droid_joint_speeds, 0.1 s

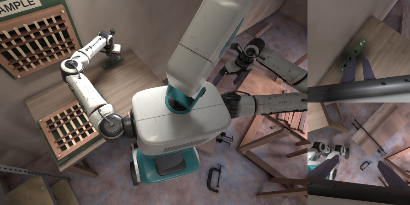R joints 46 117 -22 138 -58 94 -146, 225 -370 1039, 0 0 -100, 0 -100 0, 128. L joints 93 29 -105 64 93 -60 16, 666 193 875, 31 -12 -94, -35 -94 0, 19. Torso joints 338. Base. Camera -162 194 1729, 45 -19 -87, -24 -97 9

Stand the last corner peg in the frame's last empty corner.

[0.00, 0.00, 0.01, 0.00, 0.00, 0.00, 0.01, 0.00, -0.24, -0.86, 0.26, -1.49, 0.23, -0.16, -0.68, 0.85, 0.000, 0.000, 0.000, 0.00]
